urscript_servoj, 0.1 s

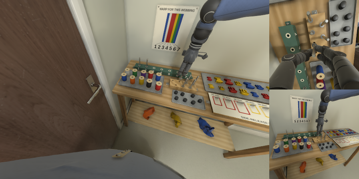R joints 126 30 -126 109 -65 24 -2, 735 -162 114, 0 1 -100, -97 23 1, 4, tips 0 -12 176, 15 9 176, -15 21 178. Torso joints 589. Base. Camera 131 17 542, 63 19 -76, 28 -96 0
servoj([2.2053, 0.5311, -2.1914, 1.9048, -1.1390, 0.4222, -0.0389])
rq_move(248)
set_thumb([0.000, -0.012, 0.176])
set_index([0.015, 0.009, 0.176])
set_middle([-0.015, 0.021, 0.178])
set_torso([0.589])
set_base([0.000, 0.000, 0.0000])

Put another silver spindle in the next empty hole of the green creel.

servoj([2.2137, 0.4873, -2.1819, 1.8637, -1.1394, 0.4587, -0.0502])
rq_move(255)
set_thumb([0.000, 0.006, 0.168])
set_index([0.015, -0.017, 0.161])
set_base([0.000, 0.000, 0.0001])
